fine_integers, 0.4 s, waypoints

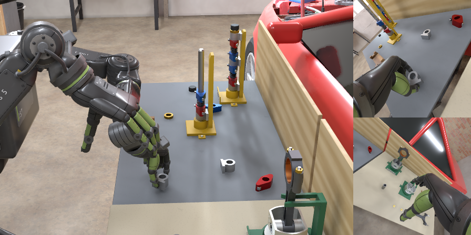R 399 -447 378, 0 0 -100, 100 0 0, 96, tips 15 -12 123, 21 106 124, 4 106 125, -13 107 122, -28 104 102. L 459 -44 31, 12 -6 -99, -49 -87 0, 22, tips 15 -21 124, 15 -71 125, 6 -45 63, -11 -43 56, -22 -42 51. Base. Camera 491 -1196 816, 1 89 -46, 100 -2 -2
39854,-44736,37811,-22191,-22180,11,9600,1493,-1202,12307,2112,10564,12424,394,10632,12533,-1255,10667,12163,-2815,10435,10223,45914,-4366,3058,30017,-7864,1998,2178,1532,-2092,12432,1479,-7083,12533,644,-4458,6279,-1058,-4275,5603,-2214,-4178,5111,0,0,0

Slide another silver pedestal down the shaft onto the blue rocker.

39838,-44722,37848,-22200,-22198,5,9600,1492,-1200,12307,2113,10562,12425,393,10631,12533,-1256,10666,12164,-2816,10434,10224,45973,-4352,2000,30036,-7851,2068,2271,1526,-1876,12432,1475,-7296,12533,644,-4460,6270,-1076,-4294,5563,-2174,-4182,5126,-6,11,1
